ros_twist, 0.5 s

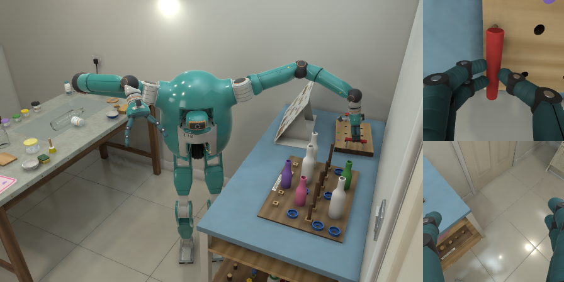R 532 -201 348, 72 27 -65, 35 -94 0, 126, tips 0 -75 146, 12 74 147, -12 74 147. L 181 810 91, 8 20 -98, -93 36 0, 11, tips 0 14 146, 12 -15 147, -12 -13 146. Base. Camera 1723 -23 1037, -86 5 -51, 7 100 -1

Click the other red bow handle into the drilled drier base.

right_twist: {linear: {x: 0.000, y: 0.000, z: 0.000}, angular: {x: 0.00, y: 0.00, z: 0.00}}
right_gripper: {position: 0.126}
right_thumb: {thumb_x: 0.000, thumb_y: 0.000, thumb_z: 0.000}
right_index: {index_x: 0.000, index_y: 0.000, index_z: 0.000}
right_middle: {middle_x: 0.000, middle_y: 0.000, middle_z: 0.000}
left_twist: {linear: {x: 0.000, y: 0.000, z: 0.004}, angular: {x: 0.00, y: 0.00, z: 0.00}}
left_gripper: {position: 0.001}
left_thumb: {thumb_x: 0.000, thumb_y: 0.021, thumb_z: 0.011}
left_index: {index_x: 0.000, index_y: -0.012, index_z: 0.005}
left_middle: {middle_x: 0.000, middle_y: -0.015, middle_z: 0.005}
cmd_vel: {linear: {x: 0.000, y: 0.000}, angular: {z: 0.000}}
